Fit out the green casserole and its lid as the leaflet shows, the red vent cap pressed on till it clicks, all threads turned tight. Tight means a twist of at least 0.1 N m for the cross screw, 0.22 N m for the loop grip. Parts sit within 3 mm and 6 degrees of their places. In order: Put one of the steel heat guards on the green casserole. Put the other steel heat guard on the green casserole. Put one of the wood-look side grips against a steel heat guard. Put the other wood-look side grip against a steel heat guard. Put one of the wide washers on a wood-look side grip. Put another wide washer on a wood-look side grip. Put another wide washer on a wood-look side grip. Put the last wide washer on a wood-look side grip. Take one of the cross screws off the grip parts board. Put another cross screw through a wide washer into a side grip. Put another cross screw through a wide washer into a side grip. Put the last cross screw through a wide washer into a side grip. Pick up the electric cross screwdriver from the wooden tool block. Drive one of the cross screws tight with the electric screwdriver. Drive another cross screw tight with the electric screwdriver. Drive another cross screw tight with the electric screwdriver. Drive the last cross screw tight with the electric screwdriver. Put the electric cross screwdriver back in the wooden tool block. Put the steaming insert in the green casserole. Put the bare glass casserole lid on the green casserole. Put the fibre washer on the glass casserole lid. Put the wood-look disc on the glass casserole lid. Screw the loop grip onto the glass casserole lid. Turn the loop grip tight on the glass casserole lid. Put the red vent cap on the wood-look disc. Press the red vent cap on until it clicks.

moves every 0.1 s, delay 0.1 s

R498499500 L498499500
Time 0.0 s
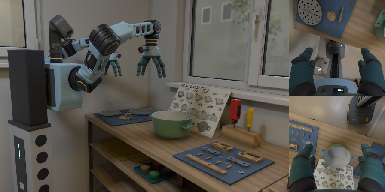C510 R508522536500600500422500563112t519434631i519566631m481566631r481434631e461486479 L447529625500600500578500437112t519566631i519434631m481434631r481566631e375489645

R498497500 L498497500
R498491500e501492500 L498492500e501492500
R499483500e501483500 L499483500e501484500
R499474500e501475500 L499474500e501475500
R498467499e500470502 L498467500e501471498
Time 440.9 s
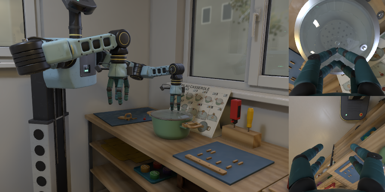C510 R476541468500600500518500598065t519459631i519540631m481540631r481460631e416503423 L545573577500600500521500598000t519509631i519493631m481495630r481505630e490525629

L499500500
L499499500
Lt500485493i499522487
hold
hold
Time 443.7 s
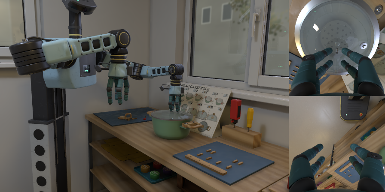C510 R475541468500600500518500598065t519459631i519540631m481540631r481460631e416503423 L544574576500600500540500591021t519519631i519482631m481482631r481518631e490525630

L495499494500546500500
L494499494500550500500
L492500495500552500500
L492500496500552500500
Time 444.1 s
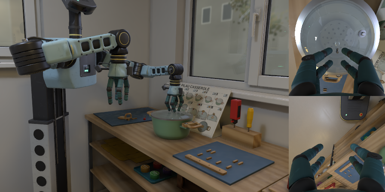C510 R475541468500600500518500598065t519459631i519540631m481540631r481460631e416503423 L543574574500600500581500559021t519519631i519482631m481482631r481518631e490524630

L491499498500552500500
L491499499500552500500
L491499500500552500500
L491500501500552500500
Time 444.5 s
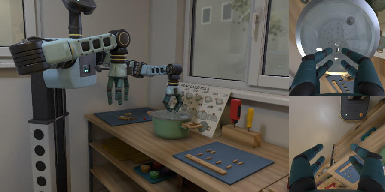C510 R475541468500600500518500598065t519459631i519540631m481540631r481460631e416503423 L540574573500600500600500504021t519519631i519482631m481482631r481518631e490522631

L491500502500552500500
L491500503500552500500
L491499504500551500500
L492499505500548500500
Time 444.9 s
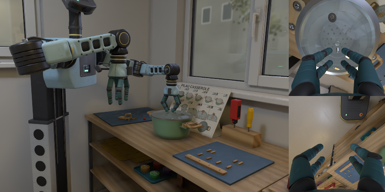C510 R475541468500600500518500598065t519459631i519540631m481540631r481460631e416503423 L538574574500600500586500449021t519519631i519482631m481482631r481518631e490521633

L493499505500542501500
L495499505500535501500
L497500504500526500500
L498500503500517500500
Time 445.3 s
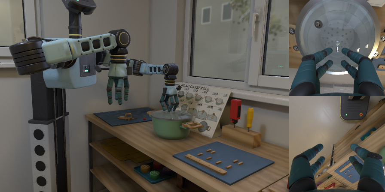C510 R475541468500600500518500598065t519459631i519540631m481540631r481460631e416503423 L536574575500600500557501418021t519519631i519482631m481482631r481518631e489520635

L498500502500509500500
hold
L499499501
hold
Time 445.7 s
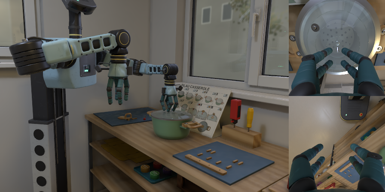C510 R475541468500600500518500598065t519459631i519540631m481540631r481460631e416503423 L536574575499600501551501414021t519519631i519482631m481482631r481518631e489520636

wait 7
L500500501
L501500501
hold
hold
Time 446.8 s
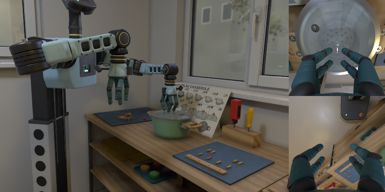C510 R475541468500600500518500598065t519459631i519540631m481540631r481460631e416503423 L536574576499600501551501414021t519519631i519482631m481482631r481518631e489520635

hold
Lt500496500i500505500m500505500r500495500
hold
Lt500496500i500505500m500505500r500495500
Lt500496500i500505500m500505500r500495500
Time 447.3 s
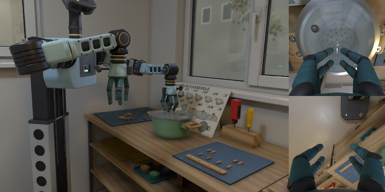C510 R475541468500600500518500598065t519459631i519540631m481540631r481460631e416503423 L536574576499600501551501414013t519515631i519486631m481486631r481514631e489520635

Lt500496500i500505500m500505500r500495500
Lt500496500i500505500m500505500r500495500
Lt500496500i500505500m500505500r500495500
Lt500496500i500505500m500505500r500495500
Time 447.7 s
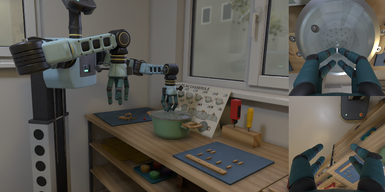C510 R475541468500600500518500598065t519459631i519540631m481540631r481460631e416503423 L536574576499600501551501414004t519511631i519491631m481491631r481509631e489520635

Lt500498500i500501500m500505500r500495500
Lt500496498i500508496m500508496r500493496
Lt500490495i500517491m500515491r500485491
Lt500486493i500523487m500521487r500479487
Lr500480488
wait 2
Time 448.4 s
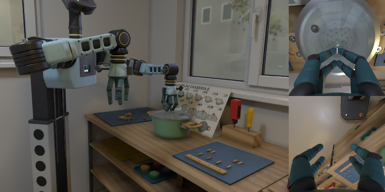C510 R475541468500600500518500598065t519459631i519540631m481540631r481460631e416503423 L536574576499600501551501414000t519509630i519493631m481495630r481505630e489520635

L499498500
L499496500
L499495500
L499495500
L499495501
L499496501500499499500
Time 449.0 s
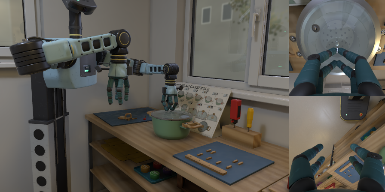C510 R475541468500600500518500598065t519459631i519540631m481540631r481460631e416503423 L537573575499600500551501414000t519509630i519493631m481495630r481505630e489519635

L499496501500497500500
L499497500500494500500
L500498499500491500500
L500498499500489499500
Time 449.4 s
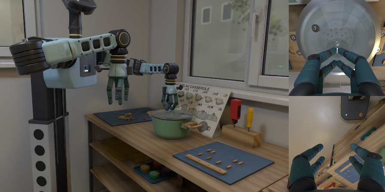C510 R475541468500600500518500598065t519459631i519540631m481540631r481460631e416503423 L537573575499600500555501417000t519509630i519493631m481495630r481505630e489519635

L500498498500486499500
L500498498500484499500
L501498498500482500500
L501497498500479500500
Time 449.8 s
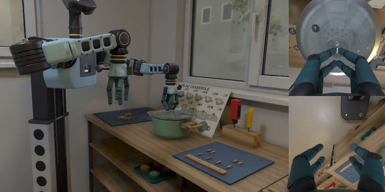C510 R475541468500600500518500598065t519459631i519540631m481540631r481460631e416503423 L537573575499600500568500427000t519509630i519493631m481495630r481505630e489520635

L502496498500476500500
L502497498500474499500
L503497498500472499500
L503498498501471499500
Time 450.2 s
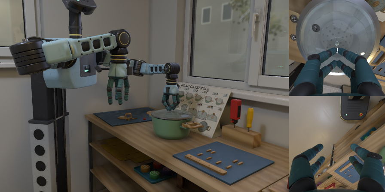C510 R475541468500600500518500598065t519459631i519540631m481540631r481460631e416503423 L538572574499600500586500448000t519509630i519493631m481495630r481505630e490520633

L503498499500470500500
L503498499500470500500
L504498500500469500500
L504498500501469500500
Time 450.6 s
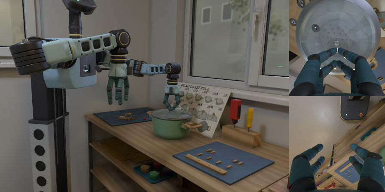C510 R475541468500600500518500598065t519459631i519540631m481540631r481460631e416503423 L540572573499600500598501480000t519509630i519493631m481495630r481505630e490521632

L504498500501469500500
L504498500501470499500
L504498501500470499500
L503498502500470499500
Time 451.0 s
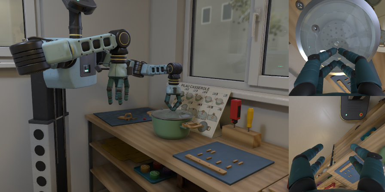C510 R475541468500600500518500598065t519459631i519540631m481540631r481460631e416503423 L541572573500600500599500514000t519509630i519493631m481495630r481505630e491522630

L503498502500469500500
L503498503500469500500
L503498503500469500500
L503498503500470500500
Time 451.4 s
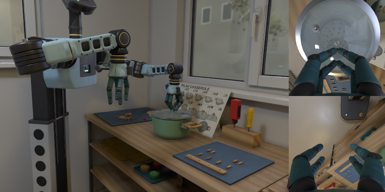C510 R475541468500600500518500598065t519459631i519540631m481540631r481460631e416503423 L543572574500600500588500547000t519509630i519493631m481495630r481505630e490523630

L503498503500470500500
L503498503500470500500
L502498504501470500500
L502498504501471500500
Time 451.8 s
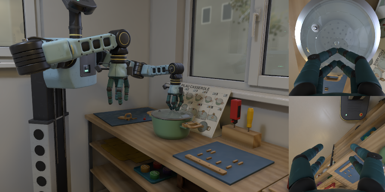C510 R475541468500600500518500598065t519459631i519540631m481540631r481460631e416503423 L544572575500600499568501573000t519509630i519493631m481495630r481505630e490523629

L501497504500473500500
L501497504500476500500
L500498504500478500500
L500498504500481500500
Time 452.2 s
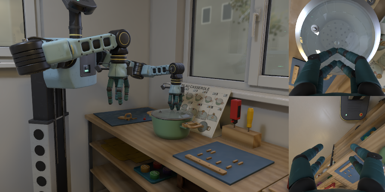C510 R475541468500600500518500598065t519459631i519540631m481540631r481460631e416503423 L545572576500600500544500590000t519509630i519493631m481495630r481505630e490524629

L500498503500483500500
L499498503500486500500
L499498502500488500500
L499498502500490500500
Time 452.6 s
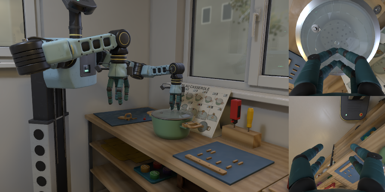C510 R475541468500600500518500598065t519459631i519540631m481540631r481460631e416503423 L545572577500600499528500596000t519509630i519493631m481495630r481505630e490524630

L499498502500493500500
L499498502500495500500
hold
hold
